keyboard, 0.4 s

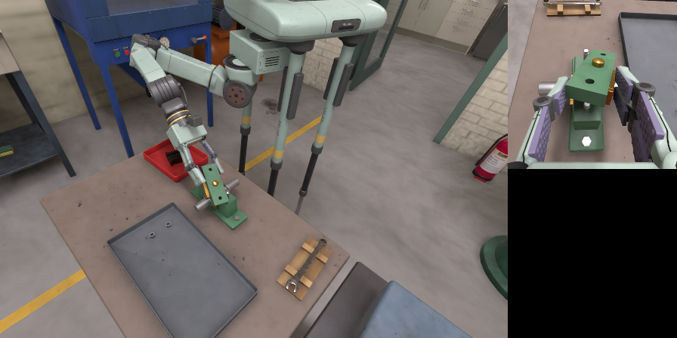R -80 504 507, 52 62 -59, -71 -6 -70, 53. Base. Camera 620, 6 69 73, 100 -8 0

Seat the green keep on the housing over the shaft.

> a1 f3 w4 k5 l2 x9
